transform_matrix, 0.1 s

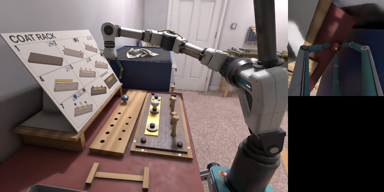R 788 -235 43, 0 0 -100, -1 -100 0, 46, tips 0 -30 199, 25 14 200, -25 15 200. Base. Camera 485 605 362, 11 -90 -42, -99 -13 3
matrix: 1.000 -0.008 0.002 0.788 -0.008 -1.000 0.001 -0.235 0.002 -0.001 -1.000 0.043; gripper: 0.046; thumb: 0.000 -0.030 0.199; index: 0.025 0.014 0.200; middle: -0.025 0.015 0.200
base: 0.000 0.000 0.000

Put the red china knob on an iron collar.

matrix: 1.000 -0.009 0.002 0.788 -0.009 -1.000 0.002 -0.235 0.002 -0.002 -1.000 0.031; index: 0.025 0.014 0.199
